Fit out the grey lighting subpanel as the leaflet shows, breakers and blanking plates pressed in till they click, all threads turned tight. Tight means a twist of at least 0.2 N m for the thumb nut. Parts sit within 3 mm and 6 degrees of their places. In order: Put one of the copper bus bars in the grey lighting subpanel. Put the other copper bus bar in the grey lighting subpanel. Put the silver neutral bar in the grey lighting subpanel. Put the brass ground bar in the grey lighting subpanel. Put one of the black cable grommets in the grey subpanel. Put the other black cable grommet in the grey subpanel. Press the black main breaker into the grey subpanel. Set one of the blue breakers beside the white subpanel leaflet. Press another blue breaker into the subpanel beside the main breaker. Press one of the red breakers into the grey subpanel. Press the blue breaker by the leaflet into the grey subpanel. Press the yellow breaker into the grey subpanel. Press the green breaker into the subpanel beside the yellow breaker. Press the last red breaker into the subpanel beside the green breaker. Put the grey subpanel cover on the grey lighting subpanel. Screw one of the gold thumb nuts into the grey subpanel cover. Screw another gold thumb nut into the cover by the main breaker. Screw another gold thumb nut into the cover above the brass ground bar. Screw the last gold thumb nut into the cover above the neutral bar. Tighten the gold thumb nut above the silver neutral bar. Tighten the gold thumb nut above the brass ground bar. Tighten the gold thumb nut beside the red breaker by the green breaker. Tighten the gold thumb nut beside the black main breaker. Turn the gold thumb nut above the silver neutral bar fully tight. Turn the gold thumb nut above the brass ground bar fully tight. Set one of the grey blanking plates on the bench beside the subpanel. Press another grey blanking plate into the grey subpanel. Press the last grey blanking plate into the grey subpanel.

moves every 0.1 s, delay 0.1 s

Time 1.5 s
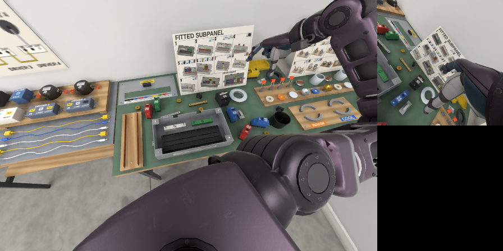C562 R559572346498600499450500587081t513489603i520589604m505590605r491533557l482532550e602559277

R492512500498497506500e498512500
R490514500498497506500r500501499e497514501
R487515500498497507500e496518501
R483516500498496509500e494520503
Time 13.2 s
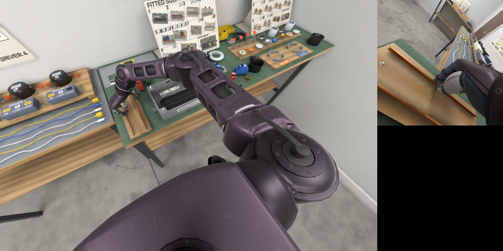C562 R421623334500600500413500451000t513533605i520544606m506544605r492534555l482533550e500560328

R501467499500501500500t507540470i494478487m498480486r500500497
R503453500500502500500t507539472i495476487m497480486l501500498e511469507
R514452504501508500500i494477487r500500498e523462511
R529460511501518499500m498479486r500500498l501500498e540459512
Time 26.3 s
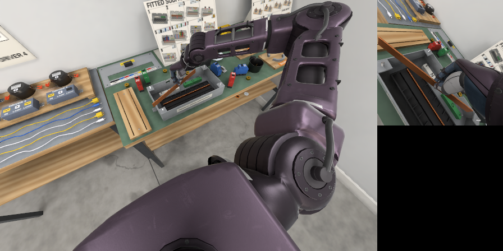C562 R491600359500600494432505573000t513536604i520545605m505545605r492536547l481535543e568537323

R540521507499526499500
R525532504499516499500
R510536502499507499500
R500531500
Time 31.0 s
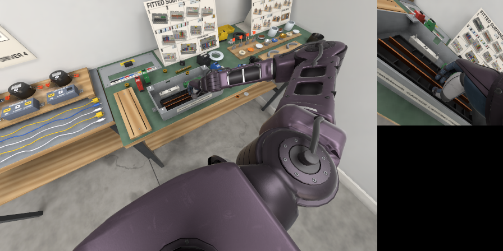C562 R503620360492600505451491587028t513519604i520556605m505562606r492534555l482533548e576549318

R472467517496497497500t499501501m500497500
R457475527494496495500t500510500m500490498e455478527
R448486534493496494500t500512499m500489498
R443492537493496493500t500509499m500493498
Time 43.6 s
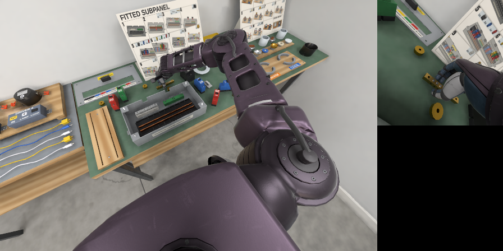C562 R461627383500600500447500585023t512522604i520557605m505557606r492534556l482533550e526552335

hold
Rt500505500i500495500m500494500
hold
Ri500495500m500494500
Rt500504500i500495500m500494500
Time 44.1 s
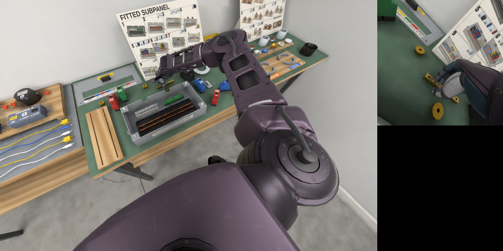C562 R461627383500600500447500585013t512526604i520552605m505551606r492534556l482533550e526552335

Rt500504500i500495500m500494500
Rt500504500i500495500m500498499
Rt500499500i500494500m500500499
Rt501505498i500498499m499496498
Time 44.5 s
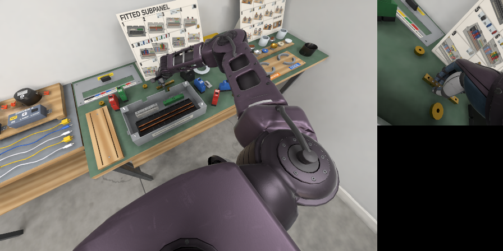C562 R461627383500600500447500585010t512527605i520548606m506549606r492534556l482533550e526552335

Rt501510497i499496498m499493498r500500498l500500499
Rt501514496m499493498l500500498
Ri499496498r500500497l501500498
Rt501512496l501500498
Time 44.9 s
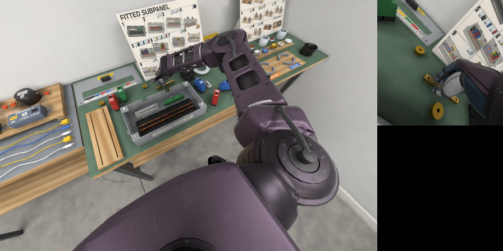C562 R461627383500600500447500585008t512528604i520548605m505548606r492534554l482533548e526552335

R500494499t501511497m500494497r500500498l501501498e500492500
R499483499r500500498l500500498
R499468499
R500455497r500500498l500500498
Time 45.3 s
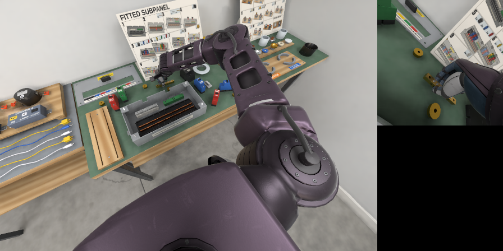C562 R461621383500600500447500585008t512528605i520548605m505548606r492534551l482533546e527548335

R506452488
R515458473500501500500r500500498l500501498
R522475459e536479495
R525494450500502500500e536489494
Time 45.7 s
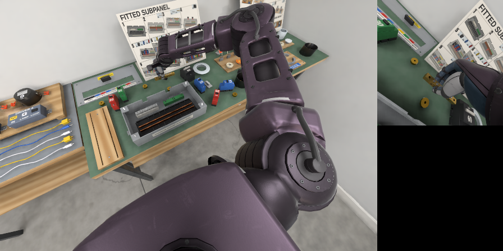C562 R466606374500600501448499585008t512528605i520548605m505548606r492534549l482534544e539537334

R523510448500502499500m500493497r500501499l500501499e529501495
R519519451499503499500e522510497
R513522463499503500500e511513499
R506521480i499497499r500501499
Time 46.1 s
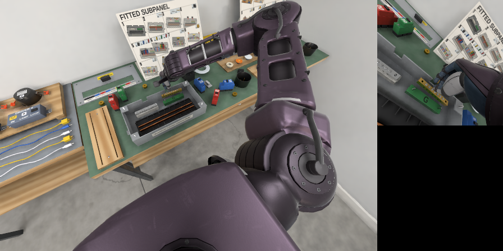C562 R473611356500600501451499587000t513535603i519545604m505543604r492534548l482535543e547540332

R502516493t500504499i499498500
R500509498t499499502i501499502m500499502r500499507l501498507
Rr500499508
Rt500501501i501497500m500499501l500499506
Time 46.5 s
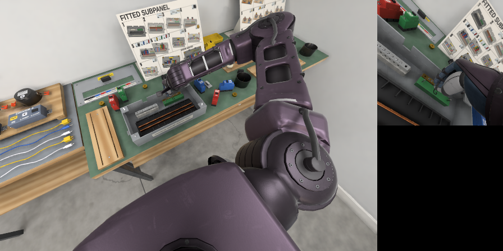C562 R474616354500600500451500587000t513534604i520545606m505542605r492534553l483533548e547543333

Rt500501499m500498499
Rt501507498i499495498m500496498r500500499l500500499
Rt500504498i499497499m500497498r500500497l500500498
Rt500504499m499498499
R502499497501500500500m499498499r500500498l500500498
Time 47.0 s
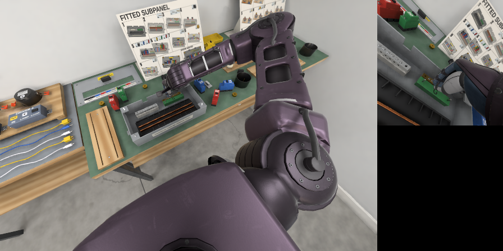C562 R474616354500600500451500587000t513535604i520542605m506541605r492534554l482533548e547543333

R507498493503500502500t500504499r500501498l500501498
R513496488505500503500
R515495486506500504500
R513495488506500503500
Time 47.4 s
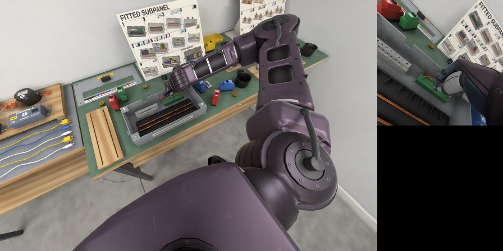C562 R478615351497600505451494587000t513535604i520542605m505541605r492535551l482534546e553544331

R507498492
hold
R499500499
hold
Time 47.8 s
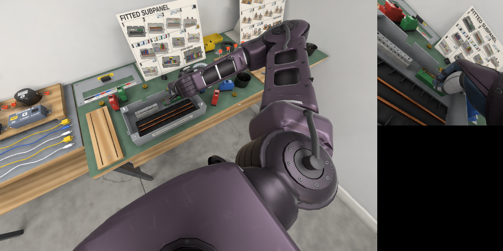C562 R480614349495599509451490587000t513535604i520542605m505541605r492535551l482534546e556545330

Rt501499500i500502501m500501500
Rt505496500m500502500
Rt504490502i500502500
Rt503488502i500504501m499502500
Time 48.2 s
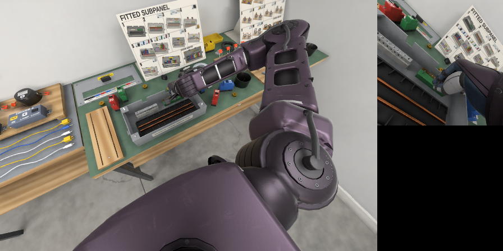C562 R480614349495599509451490587000t516531605i520544606m505543605r492535551l482534546e556545330

Rt502488502i500503501m499504501
Rt502488501i500502500
Rt502488501i500503501m500504502
Rt502488500i500505501m500504501
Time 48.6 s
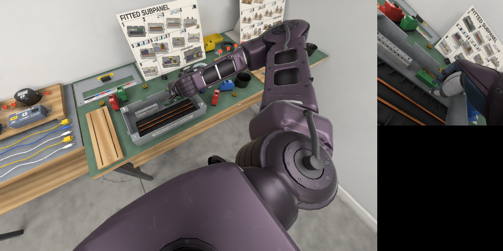C562 R480614349495599509451490587017t518517607i520545606m504547606r492535551l482534546e556545330

Rt502488500m500504501
Rt502488499i500505501
Rt502488499i499503501m500504501
Rt502488498m500504501
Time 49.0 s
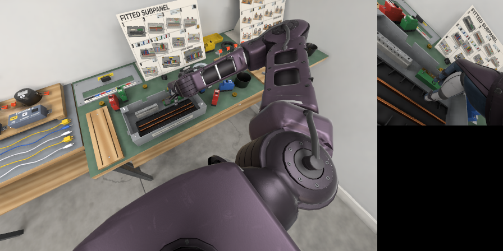C562 R480614349495599509451490587036t521503606i520551608m504551607r492535551l482534546e556545330

Rt502489498i499504501m500504501
Rt503490497i499505501m500504501
Rt504493498i499505501m500504501
Rt505495498
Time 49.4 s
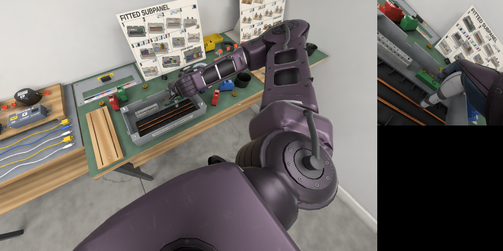C562 R480614349495599509451490587053t524490604i518556608m504556608r492535551l482534546e556545330

Ri499504500m500503500
Rt505499499i499503500m500503500
Rt505500499m500503500
Rt504494497i500502500m500502499
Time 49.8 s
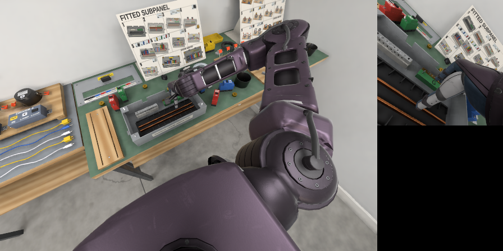C562 R480614349495599509451490587057t530488602i517556608m504560609r492535551l482534546e556545330

Rt503490495i500502500m500502499
Rt503492496m500504500
Rt503493496i500502500m500505501
Rt502494496m500505501
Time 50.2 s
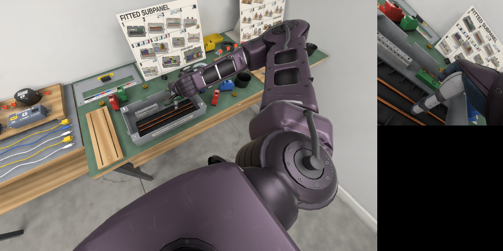C562 R480614349495599509451490587067t534479598i517554608m504563608r492535551l482534546e556545330

Rt502495496m500505500
Rt503496496i500502500m500504500
Rt501498498m500504500
Rt501499499m500504500
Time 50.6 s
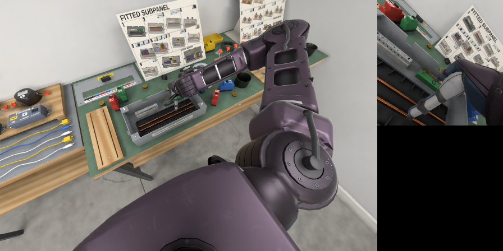C562 R480614349495599509451490587074t537474593i517552608m504569609r492535551l482534546e556545330

Rt501499499i500502500m500504500
Rm500504500
Rm500504500
Rt501499500i500502501m500504500
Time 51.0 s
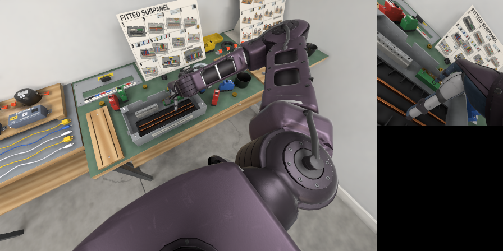C562 R480614349495599509451490587076t538473592i517550607m504573609r492535551l482534546e556545330

Rm500504500
Rt501499499i500503500m500503499
Rt502498498i500505501m500503499
Rt503498498i500505501m500503500
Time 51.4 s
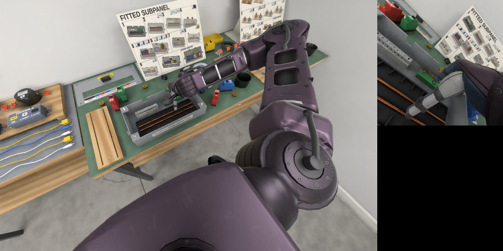C562 R480614349495599509451490587080t539473593i517554608m504577608r492535551l482534546e556545330

Rt501499499i500505500m500504499
Rt503499499i500505501m500504500
Rt504499497i500503500m500503499
Rt503498498i500503500m500504499
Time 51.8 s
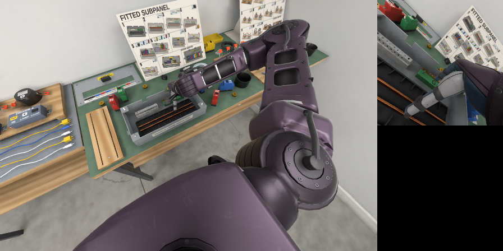C562 R480614349495599509451490587081t543477594i517559609m504582608r492535551l482534546e556545330

Rt502496497i500505500
Ri500505500m500504499
Rt503496496i500505500m500504499
Rt504496496i500505500m500504499
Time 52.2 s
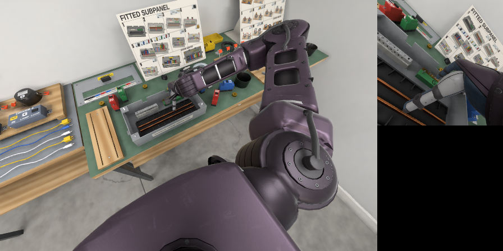C562 R480614349495599509451490587081t546477593i517564608m504586606r492535551l482534546e556545330

Rt504496496i500505500m500504499
Rt504498497i500505500
Rt506497494i500509499
R499501499t507496494i501516497
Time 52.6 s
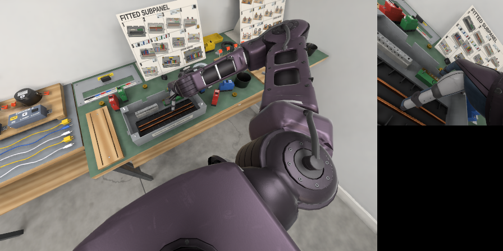C562 R480614349495599509451490587081t552477590i517571608m504590605r492535551l482534546e556545330

R499503500498500499500t505497495
R499505500497500498500i501513497
R499506500497500498500i500509497
R499504500498500499500
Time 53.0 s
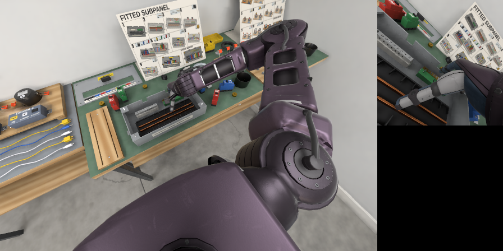C562 R480616349497600506451494587081t557475586i518586605m504590605r492535551l482534546e555545331

R499502499
R500500499
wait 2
R499500499
R499505500499499499500
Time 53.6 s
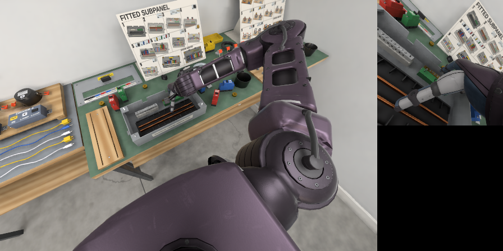C562 R480617349497600505451495587081t557474585i517586605m504590605r492535551l482534546e554545331

R500511500499498499500
R500514501499498499500e496503501
R500513500499498499500
R499509500499499499500
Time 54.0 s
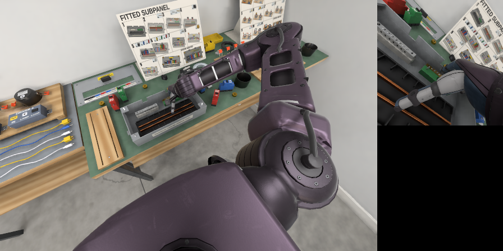C562 R480621350498600503449497586081t557474585i517586605m504590605r492535551l482534546e553547331

R499507499
R499505499
R500505499
hold
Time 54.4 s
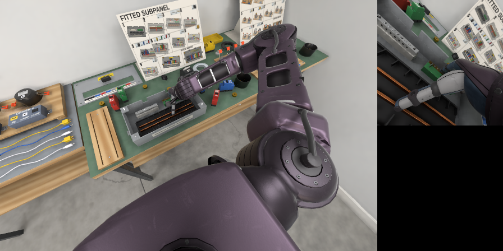C562 R480624350499600502449498586081t557474585i517586605m504590605r492535551l482534546e552548331

hold
Rm499499500
hold
Rm498498500
Rm498498501
Rm498497501
R498500499m499497502
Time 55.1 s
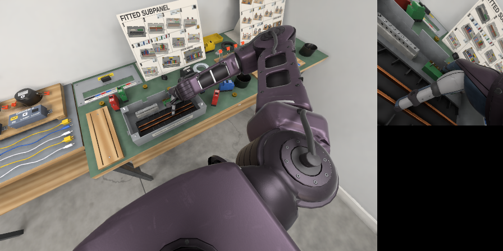C562 R480625350499600503449497586081t557474585i517586605m502590605r492535551l482534546e552548331

R495501497m500497501
R491501494500501500500m502498501
R489502491m504499500
R488502490499501500500m506500500
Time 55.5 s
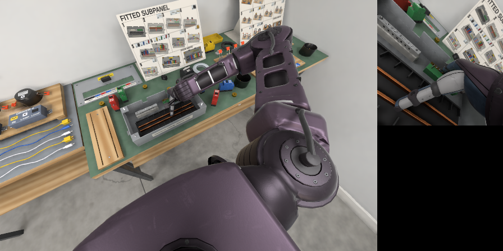C562 R477625349498600503449496586081t557474585i517586605m503589606r492535551l482534546e550549332

R488501491m506500499
R488501491499501499500
R488501491499502499500m501499500
R488501490m496498500
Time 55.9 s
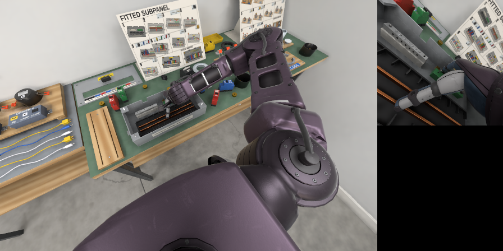C562 R473625346499600503451497587081t557474585i517587605m507590605r492535551l482534546e545550333

R489501490500501500500m493497501
R490501491m491496501e487500502
R491500492m493496502
R491500492m497495503
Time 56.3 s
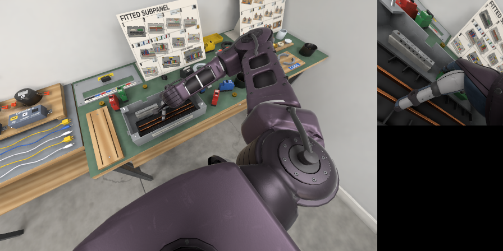C562 R469625343499600503452497588081t557474585i517587605m497590605r492535551l482534546e540550334

R492501492m504496503
R492501492m510497502
R492502491m510497500
R493502493m510497498
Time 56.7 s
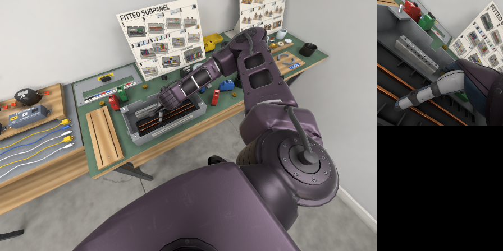C562 R466624340499600504453496588081t557474585i517587605m503589607r492535551l482534546e537551335

R496502495m510499497
Rm508499497
Rm503501498
Rm496501500
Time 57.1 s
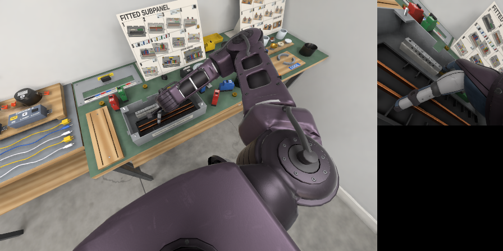C562 R466625339499600503452497588081t557474585i519588605m510589603r492535551l482534546e536551335

Rm494501502
hold
Rm494499502
Rm493498502
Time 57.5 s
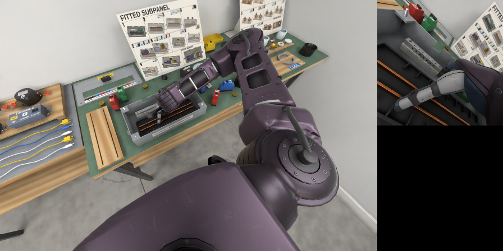C562 R465625339499600503452497588081t557474585i517588605m505591605r492535551l482534546e536551335

Rm492497503
Rm494496502
R500500500m499495502
R500497500m504494500
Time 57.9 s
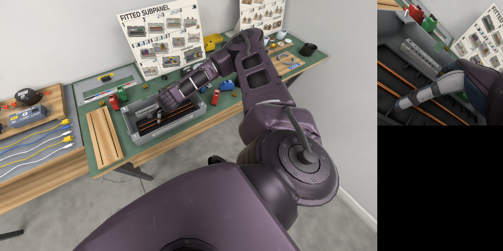C562 R465624339498600503452496588081t557474585i517588605m498590606r492535551l482534546e536551335

R500492500m509495499
R499485500501500501500m510499497
R499481500503499502500m504503498
R499479499505499503500m498504499e505489500
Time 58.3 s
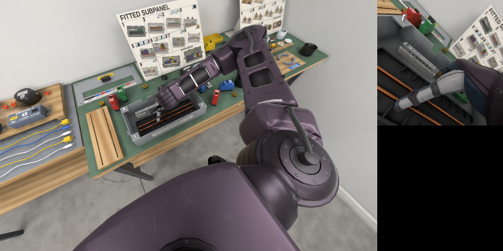C562 R465619339497600504452495587081t557474585i518588605m507586605r492535551l482534546e538549334

R499481500505499503500
R499487499m497502501
R500495499
hold
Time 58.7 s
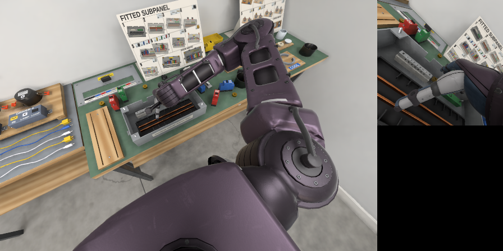C562 R465614340495599509451490587081t557474585i517588605m503590605r492535551l482534546e539546334

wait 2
Rt499500501m500499500
Rt491502506i499501499m500485499
Rt477506513i497501500m500462488r500499501
Rt467510514i496501499m501451468r500499502l500500501
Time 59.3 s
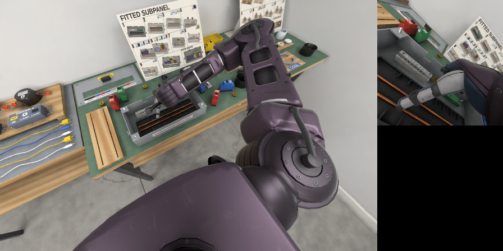C562 R465614340495599509451490587081t549476591i516587605m503574604r492535551l482534546e539546334

Rt469512512m502464462r500499504
Rm502483472
Ri499501500l501499503
Rt492503501m500498494l500500501
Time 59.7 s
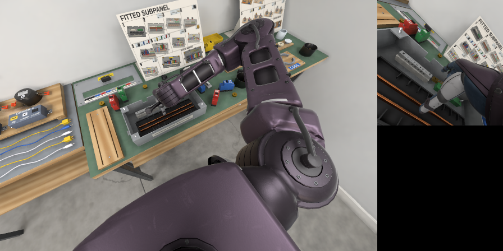C562 R465614340495599509451490587063t518488603i513589604m505537567r492534555l482534548e539546334

Rm500499495l500500501
R504500503498500498500t496501500l500500501
R511501509493500495500
R517502515488500493500
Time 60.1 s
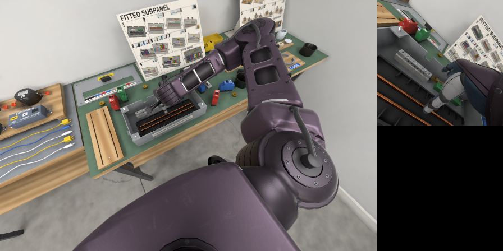C562 R467615341498600505451495587061t513490603i513589604m505536562r492534555l482533549e541545334

R521502518485500491500
R519504517486500492500
R514509513489500494500
R509513509493500496500e499500500
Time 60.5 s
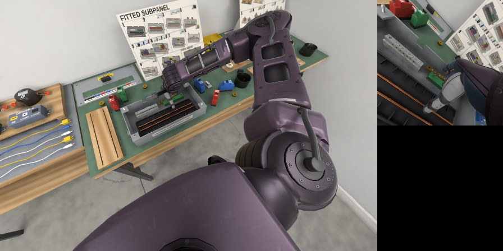C562 R475617347508599486451516586061t513489603i513589604m505536562r492534555l482533550e545542333

R504515504
R500512501
R500510499
R500506499
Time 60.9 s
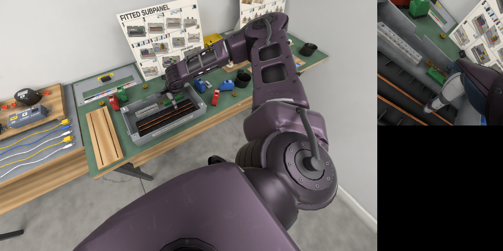C562 R476622349510598483452519585061t513489603i513589604m505536562r492534555l482533550e544544333

hold
hold
hold
R497501497
R495502496
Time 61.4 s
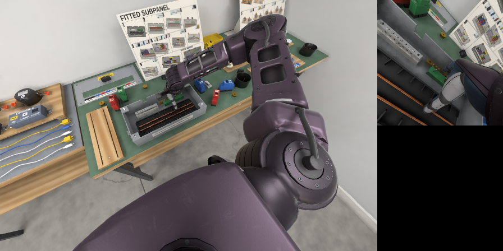C562 R476623349509598484452519585061t513489603i513589604m505536562r492534555l482533550e544544334

R492502495
R491501494
R491501493i502499501
R492501494
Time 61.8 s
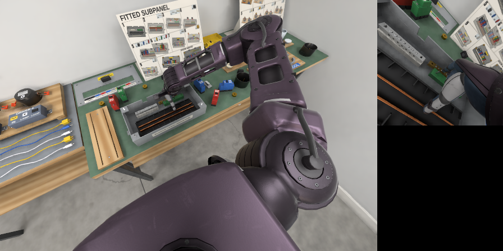C562 R473623347509598484452519586061t513489603i511590603m505536562r492534555l482533550e541544334

R495501495i503498501
R497501497
hold
hold
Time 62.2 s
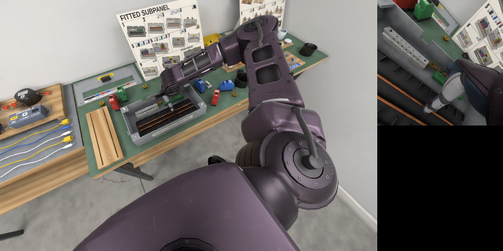C562 R472623346509598484452519586060t513489603i513588604m505536562r492534555l482533550e540545334

hold
hold
Ri502501500
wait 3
R500495498i501500500
R502490500500500500500
R510490505501500501500
R519494510502500501500i499501499e520494496
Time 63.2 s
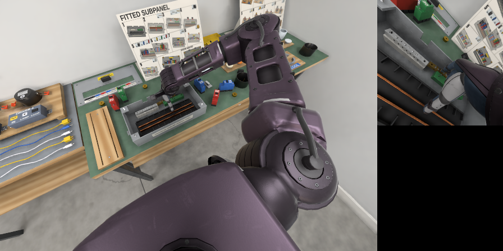C562 R473620346509598484452518586060t513489603i514587605m505536562r492534555l482533550e543543334

R525498513503500501500
R526500514503500502500
R525501514503500502500i499503499
R522501512
